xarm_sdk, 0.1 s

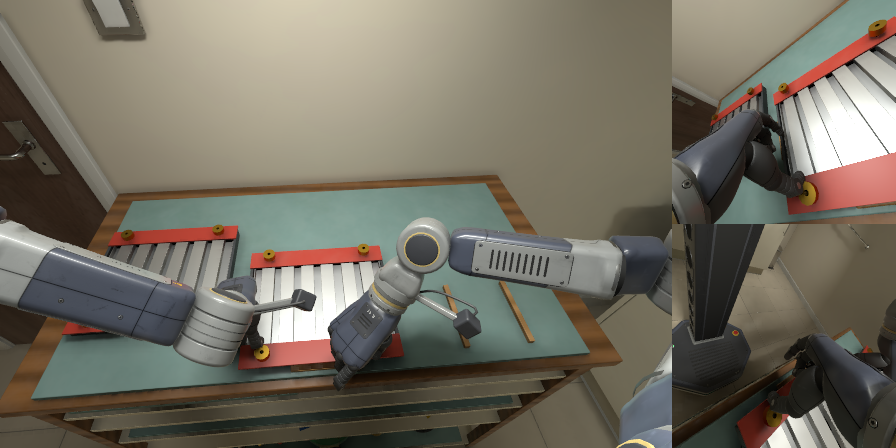R 309 -62 913, 0 0 -100, -57 82 0, 37, tips 17 14 122, 15 89 124, 6 43 75, -10 40 66, -21 39 59. L 403 119 915, 0 0 -100, -98 -19 0, 45, tips 22 -7 120, 15 -89 124, 7 -44 74, -10 -40 66, -21 -39 60. Base. Camera 115 -6 1454, 69 -5 -72, -8 -100 0
right.set_servo_cartesian([309.3, -61.7, 912.9, -180.0, -0.1, -145.1])
right.set_gripper_position(326)
right.move_thumb(16.5, 14.4, 122.3)
right.move_index(14.9, 89.0, 124.0)
right.move_middle(6.0, 43.5, 74.6)
right.move_ring(-9.7, 40.4, 65.8)
right.move_little(-21.2, 38.9, 59.2)
left.set_servo_cartesian([403.2, 119.2, 914.8, 179.8, 0.2, -79.0])
left.set_gripper_position(396)
left.move_thumb(21.7, -6.7, 120.4)
left.move_index(15.1, -89.2, 124.3)
left.move_middle(6.7, -43.6, 74.3)
left.move_ring(-9.7, -40.4, 66.2)
left.move_little(-20.8, -38.7, 59.7)
base.move(0.0, 0.0, 0.0)

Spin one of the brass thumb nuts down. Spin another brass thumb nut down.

right.set_servo_cartesian([311.0, -61.8, 912.5, -180.0, 0.0, -145.0])
right.set_gripper_position(357)
right.move_thumb(13.0, 10.5, 122.7)
right.move_middle(6.0, 43.5, 74.7)
right.move_ring(-9.7, 40.4, 65.6)
right.move_little(-21.0, 38.9, 59.2)
left.set_servo_cartesian([397.9, 117.3, 911.2, 179.7, 0.5, -79.5])
left.set_gripper_position(518)
left.move_thumb(11.9, 7.0, 119.2)
left.move_middle(6.7, -43.6, 74.4)
left.move_ring(-10.5, -40.5, 65.8)
left.move_little(-21.2, -38.8, 59.1)
